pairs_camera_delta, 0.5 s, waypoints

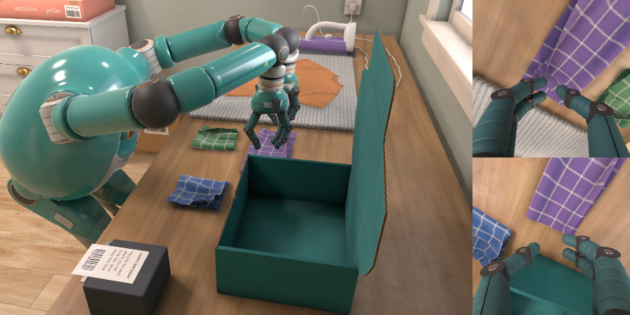R 77 -38 1044, -2 85 53, 94 -16 29, 32, tips 0 -25 145, 12 24 147, -12 24 147. L 132 -115 1234, -1 85 53, -95 17 -28, 13, tips 0 16 145, 12 -14 147, -12 -14 147. Base. Camera 1382, 0 -85 -53

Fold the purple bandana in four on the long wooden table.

R: position x=-24 y=+7 z=-2 rotation rx=+0.4 ry=-16.9 rz=-11.6 grip=+1 thumb thumb_x=+0 thumb_y=+0 thumb_z=+0 index index_x=+0 index_y=+1 index_z=+0 middle middle_x=+0 middle_y=+1 middle_z=+0 | L: position x=-7 y=+21 z=+3 rotation rx=-0.1 ry=-10.4 rz=-8.5 grip=+1 thumb thumb_x=+0 thumb_y=+0 thumb_z=+1 index index_x=+0 index_y=+0 index_z=+0 middle middle_x=+0 middle_y=+0 middle_z=+0 | base forward=+0 left=+0 turn_left=+0.0
